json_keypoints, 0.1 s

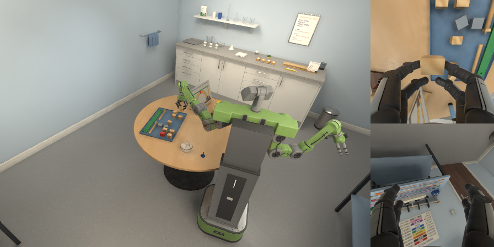R 267 -710 343, 24 -66 -71, 94 -3 34, 126, tips 18 -74 147, 18 74 147, -18 74 147, -18 -74 147. L 459 641 221, 5 1 -100, 1 100 1, 40, tips 18 28 146, 18 -28 146, -18 -15 143, -18 15 143. Base. Camera -1178 128 1332, 76 22 -61, 31 -95 6
{"right": {"points": [238.2, -630.8, 428.5, 198.7, -708.4, 318.2, 335.7, -712.4, 368.6], "thumb": [18.4, -73.9, 146.7], "index": [18.4, 73.7, 146.7], "middle": [-18.4, 73.7, 146.7], "ring": [-18.4, -73.7, 146.7]}, "left": {"points": [453.3, 639.9, 340.9, 459.1, 670.6, 221.2, 458.7, 610.8, 220.8], "thumb": [18.3, 27.8, 146.3], "index": [18.4, -28.0, 146.3], "middle": [-18.4, -14.9, 142.6], "ring": [-18.4, 14.6, 142.7]}, "base": [0.0, 0.0, 0.000]}

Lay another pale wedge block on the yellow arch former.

{"right": {"points": [238.2, -631.3, 428.5, 198.6, -708.7, 318.1, 335.7, -712.7, 368.5], "thumb": [18.4, -73.8, 146.7], "index": [18.4, 73.6, 146.7], "middle": [-18.4, 73.6, 146.7], "ring": [-18.4, -73.6, 146.7]}, "left": {"points": [478.3, 610.9, 371.1, 488.7, 633.0, 251.4, 487.8, 588.0, 251.5], "thumb": [18.3, 19.9, 144.7], "index": [18.4, -16.0, 143.8], "middle": [-18.4, -18.0, 144.2], "ring": [-18.4, 18.3, 144.3]}, "base": [0.0, -0.1, 0.000]}
